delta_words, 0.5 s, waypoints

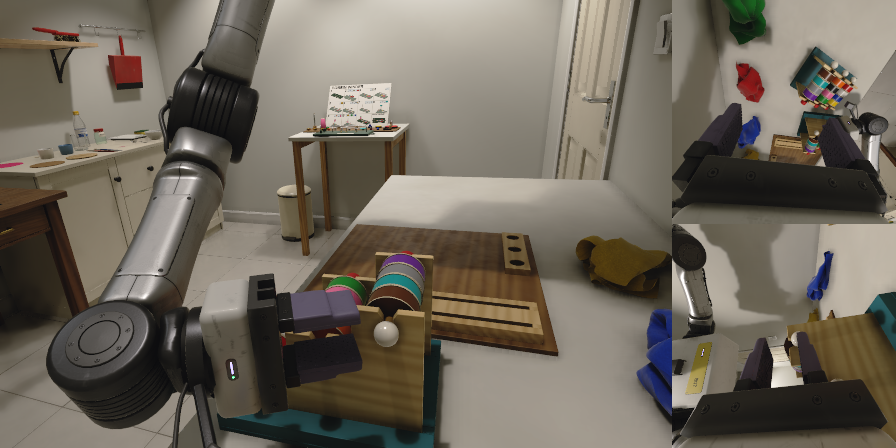R -6 199 284, 99 0 16, 0 100 0, 32. L 138 -46 4, 0 100 0, -95 0 32, 94. Base. Camera 356, -2 35 94, 100 6 0

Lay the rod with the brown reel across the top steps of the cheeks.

R left 18 up 66 near 2 tipaway 0 B500500500
